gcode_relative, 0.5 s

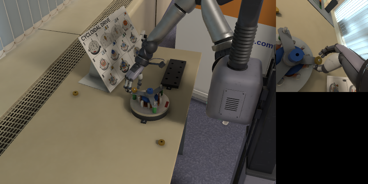R 446 -99 95, 1 0 -100, 55 84 0, 34, tips 12 16 104, 20 63 105, 5 63 105, -9 34 56. Base. Camera 126 922 903, 23 -76 -61, -96 -28 0

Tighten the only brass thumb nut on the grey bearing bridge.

G91 G1 X-0.7 Y-0.4 Z-0.2 A0.0 B0.0 C57.1 S19.1
M100 (thumb) 0.6 9.1 -0.5
M100 (index) 0.0 -6.2 0.0
M100 (middle) 0.0 -6.6 0.0
